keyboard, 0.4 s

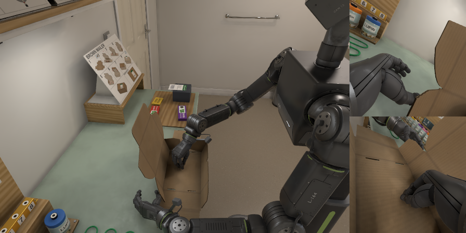R 28 736 695, 1 99 -15, -77 -8 -63, 0, tips 12 42 102, 18 40 105, 4 40 103, -10 40 101, -23 44 92. L -102 699 530, -12 24 96, 99 5 11, 48, tips 12 -9 104, 18 -69 105, 3 -70 105, -11 -70 102, -23 -72 92. Base. Camera 1599, 0 56 83, 100 1 0

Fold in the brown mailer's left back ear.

R> thumb -3 -18 7 index 3 11 4 middle -1 5 2 L> d28 f1 w30 thumb -1 -1 1
